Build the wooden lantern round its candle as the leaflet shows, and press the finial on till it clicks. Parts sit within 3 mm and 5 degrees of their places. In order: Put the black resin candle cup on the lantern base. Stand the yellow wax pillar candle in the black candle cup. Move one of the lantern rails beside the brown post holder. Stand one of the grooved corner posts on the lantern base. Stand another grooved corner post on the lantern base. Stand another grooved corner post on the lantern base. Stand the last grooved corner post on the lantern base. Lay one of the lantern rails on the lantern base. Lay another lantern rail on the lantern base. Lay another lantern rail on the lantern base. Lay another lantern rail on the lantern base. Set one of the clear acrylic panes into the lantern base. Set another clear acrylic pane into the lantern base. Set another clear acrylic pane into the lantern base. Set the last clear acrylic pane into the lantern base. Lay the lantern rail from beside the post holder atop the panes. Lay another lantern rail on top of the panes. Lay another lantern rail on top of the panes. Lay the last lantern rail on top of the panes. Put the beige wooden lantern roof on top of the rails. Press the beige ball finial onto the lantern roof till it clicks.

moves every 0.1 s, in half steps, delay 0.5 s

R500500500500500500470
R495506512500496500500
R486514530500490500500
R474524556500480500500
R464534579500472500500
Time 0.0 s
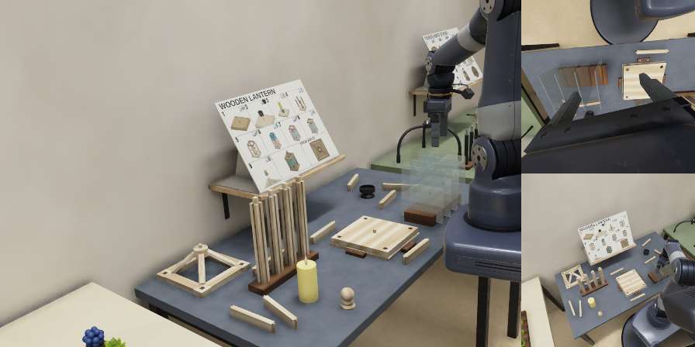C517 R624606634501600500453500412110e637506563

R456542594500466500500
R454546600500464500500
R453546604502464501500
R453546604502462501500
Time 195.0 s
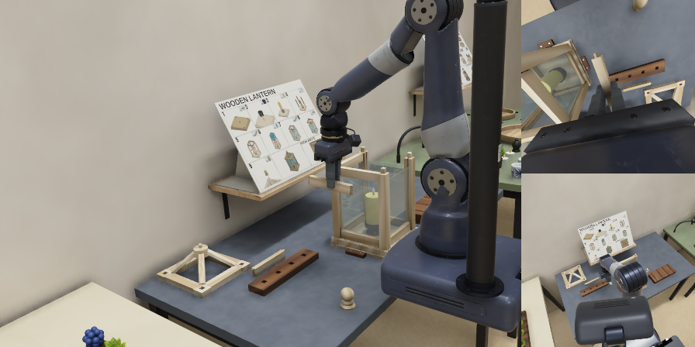C517 R541614591495600504435500424013e593507540

R586476594
R588480595499500497500
R587486592
R578506581500498496500
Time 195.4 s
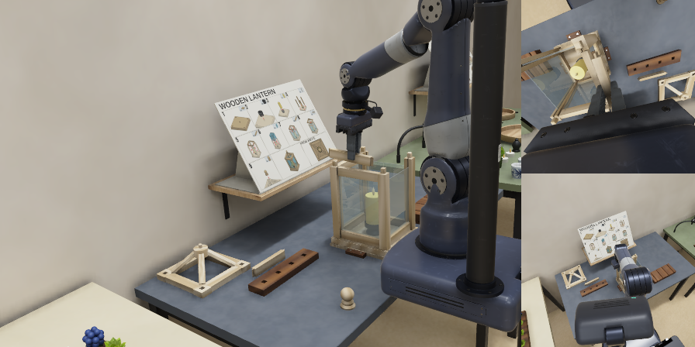C517 R559602609494600505435500424013e596506539

R561524565
R534536538
R514538516
R503524504
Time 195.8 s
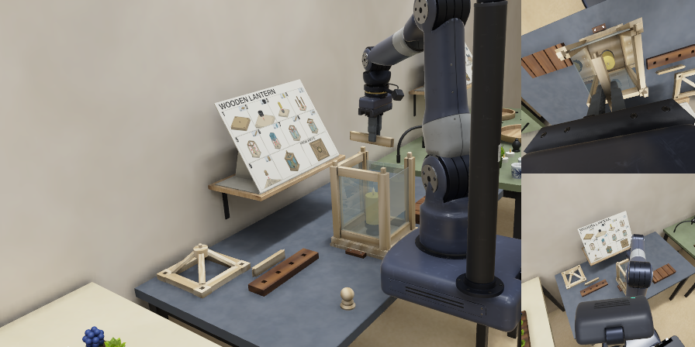C517 R578598628495600504435500424013e596508550

hold
hold
hold
hold
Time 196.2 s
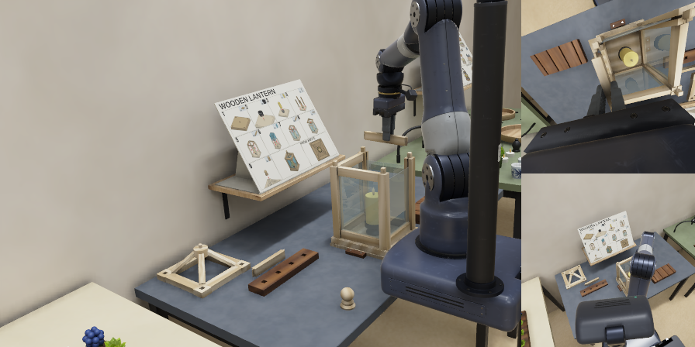C517 R586604637497600504435501424013e596510560

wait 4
R498510499
R496522498
R498524499
R500520500
R501516498
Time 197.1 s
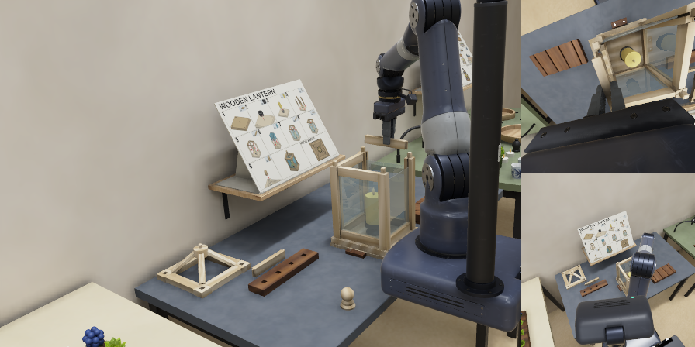C517 R586605638497600504435501424013e596510560

R501510498
R502506496
R504504497
R504504497
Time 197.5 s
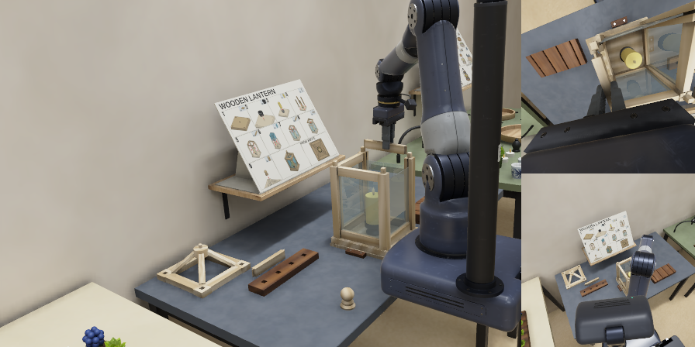C517 R586611637497600504435501424013e596511563

R501506498
R500508500
R500510500
R500506500
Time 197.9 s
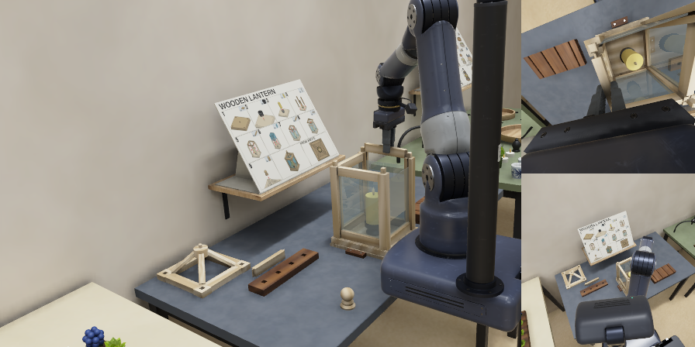C517 R586612637497600504435501424013e596511563

hold
hold
R500510500496500495500
R500520500492500494500
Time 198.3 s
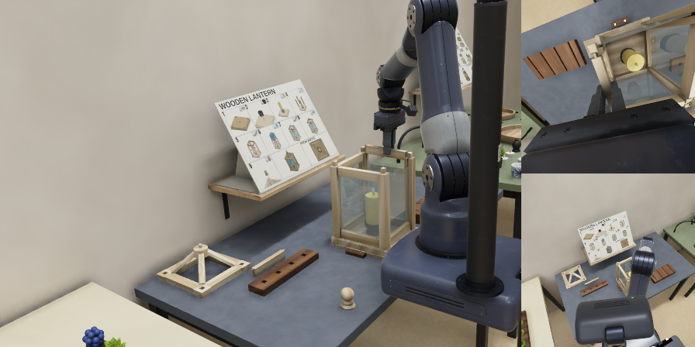C517 R586614637497600504435501424013e596511564

R499522502496500495500
R499518502
R500510500
R501504498
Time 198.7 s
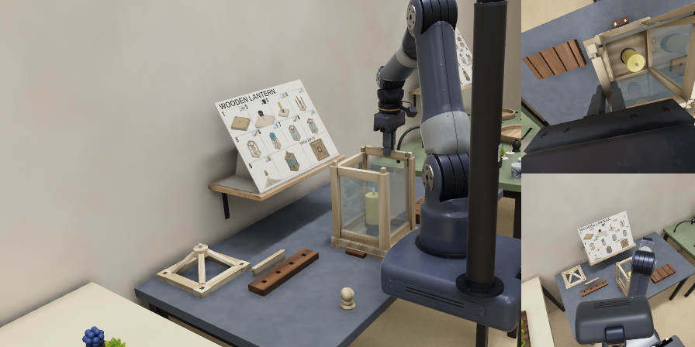C517 R586615637498600503435501424013e595512565

hold
hold
R501504498500500500513
hold
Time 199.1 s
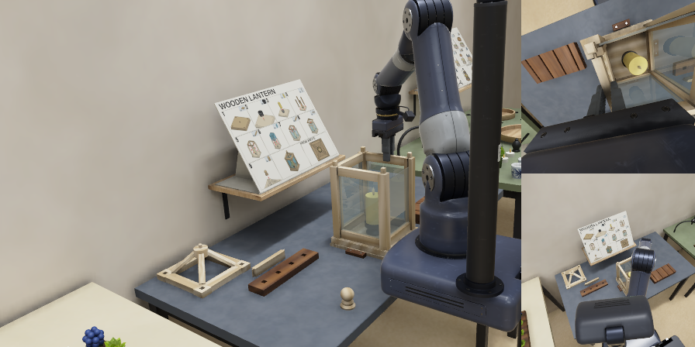C517 R586619638500600501435501424013e594513568

hold
hold
R500498500
hold
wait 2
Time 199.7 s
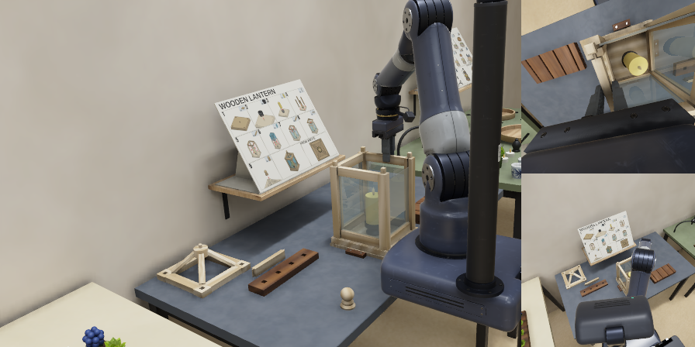C517 R586619638500600501435501424026e594513569

R501476498
R496452495500502500500
R475446483500512500500
R449454467500522500500
R423470449500532500500
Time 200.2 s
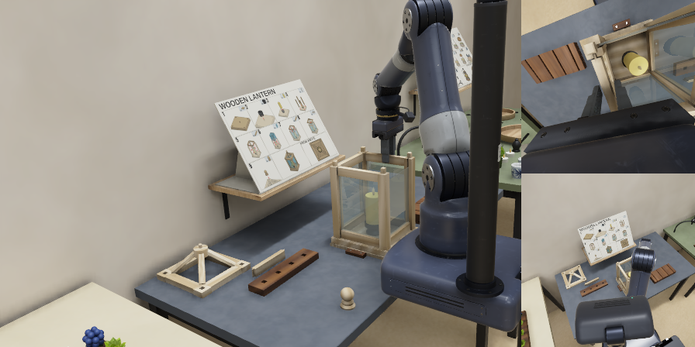C517 R586619638500600500435501424026e594513569

R402484436499542502500
R395494430499546502500
R394500431500546500500
R391508432497546501500
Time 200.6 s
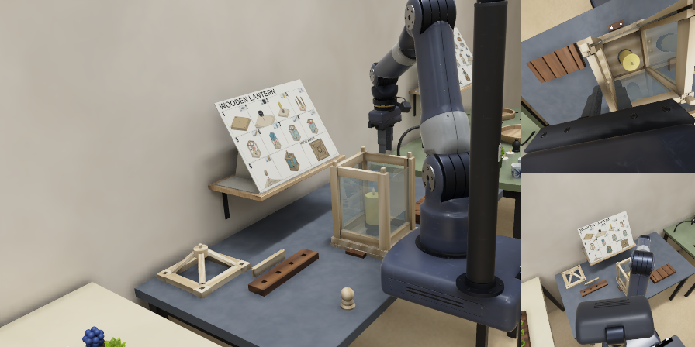C517 R580609634500600501429501430026e594511561

R390516434499546502500
R395536446499546502500
R397556456499546502500
R397570460499546502500
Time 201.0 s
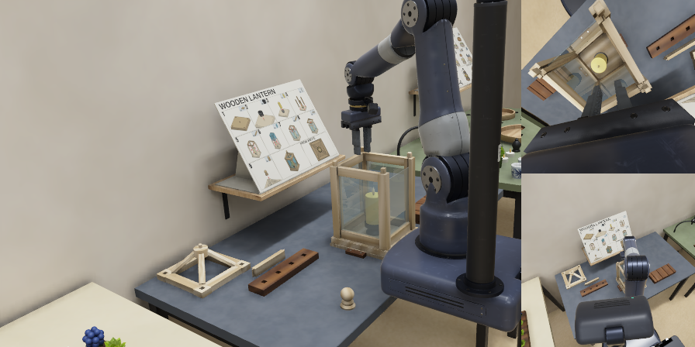C517 R558607619501600501410501457026e590509552

R402574463499544502500
R404574464499542502500
R403574466499542502500
R401576465501544503500
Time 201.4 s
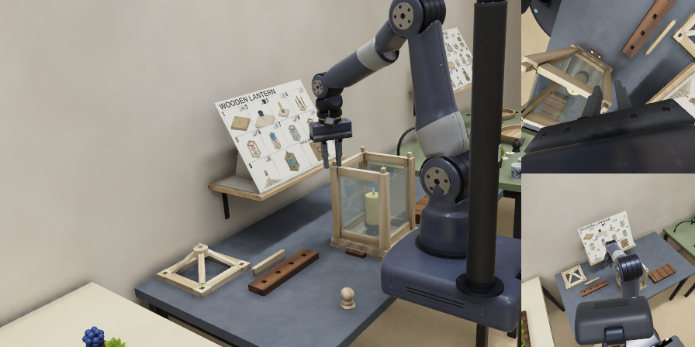C517 R534614607501600501400501491026e581510554

R401578465501544503500
R404580468499544502500
R411582476499544502500
R438588497501536503500
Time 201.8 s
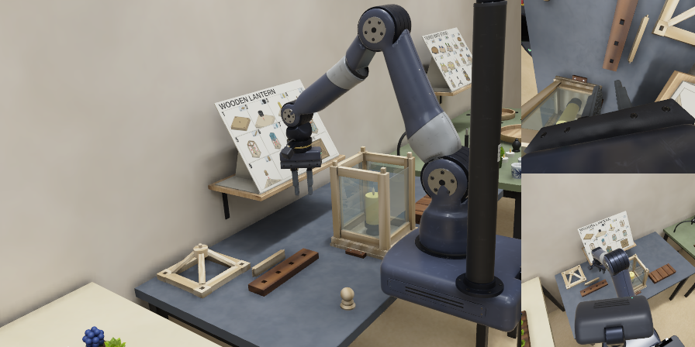C517 R510632598501600500404501528026e563518561

R467590517501526503500
R487574516499514502500
R498552508
R502524501
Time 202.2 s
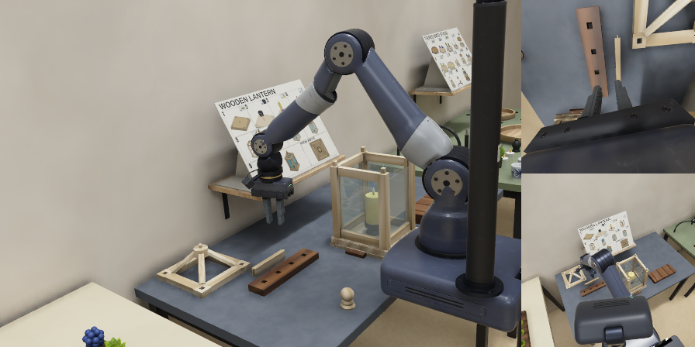C517 R491648592501600500416501555026e544531564

hold
R502500501
hold
hold
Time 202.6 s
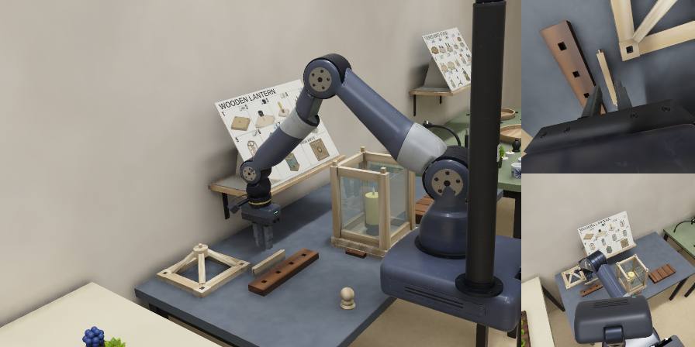C517 R486664595501600500424500565026e535542568

hold
hold
R503498499
R504496500
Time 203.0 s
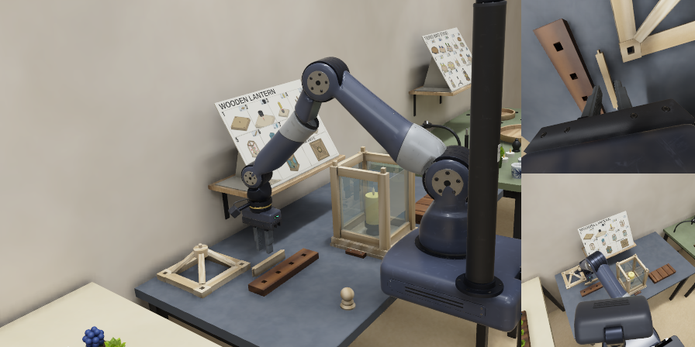C517 R486665595500600500424500565026e535543569

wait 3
R503526499500502500500
R504552497
R504554497
R501540498
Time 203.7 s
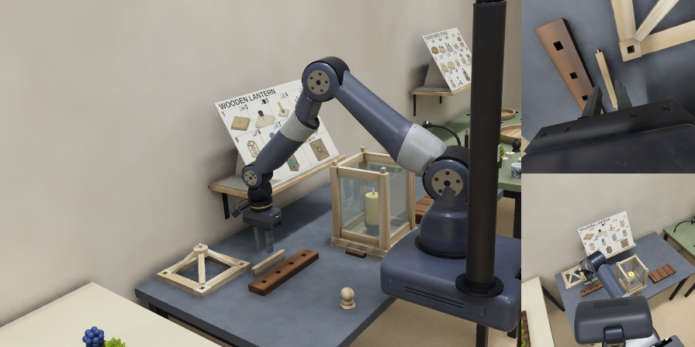C517 R487664595500600500424500565026e535542569

R503520499
R503504499
hold
hold
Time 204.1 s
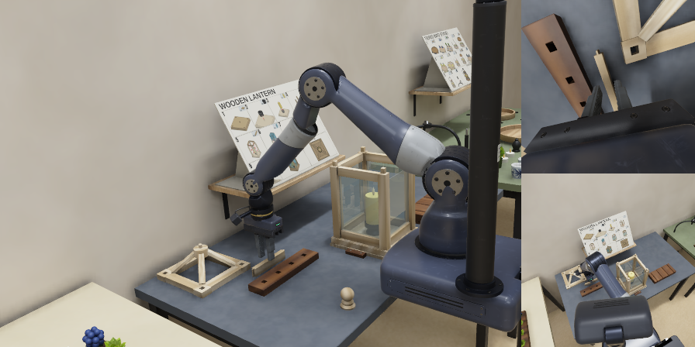C517 R487674594501600500424500565026e532548570

R502498501502500501474
hold
hold
hold
hold
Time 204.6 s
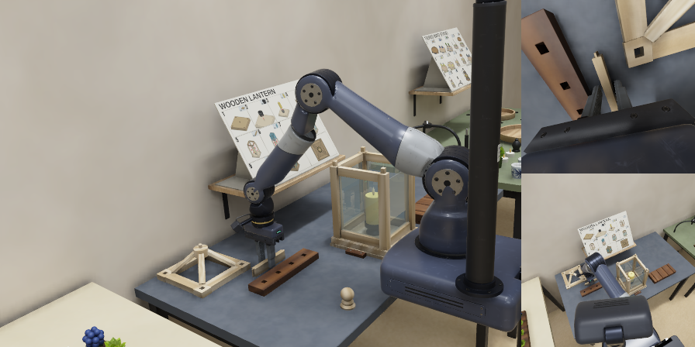C517 R487676594500600500424500565026e531550571

hold
hold
hold
R503476499
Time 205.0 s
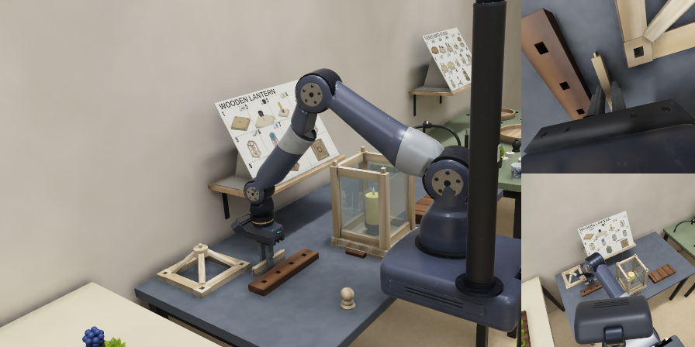C517 R487676595500600501424500565013e531550571

R504450497
R517424489504500497500
R535408480505498494500
R557400482506498492500
R574402488508500493500
R582404498505500494500
R588406505505500494500
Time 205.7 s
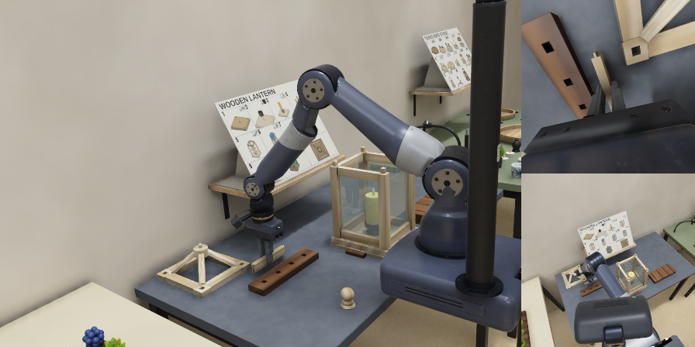C517 R488666593501600502424499565013e535542568

R589406510
R588406507503500495500
R588408507503500495500
R589410510505500496500
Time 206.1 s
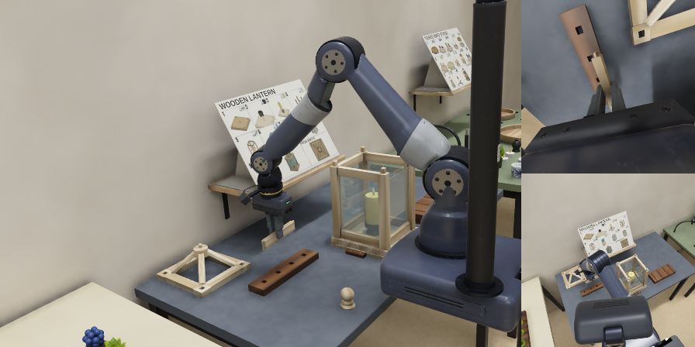C517 R503645591505600507424499564013e550525560

R594412515
R597420517502500496500
R604436525498500499500
R611452533
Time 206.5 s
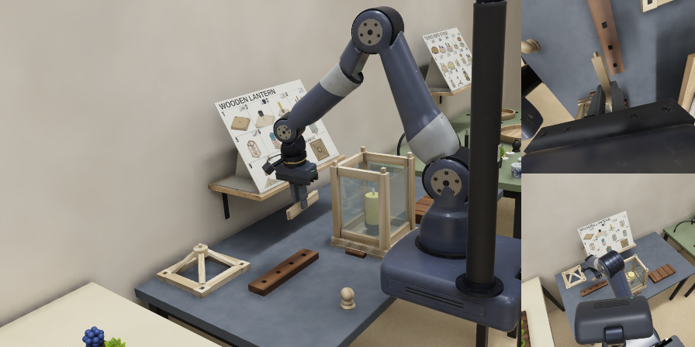C517 R520627592507599510423499564013e571512551

R614464536495502502500
R615468539494502503500
R617470540494500503500
R613476538494500503500
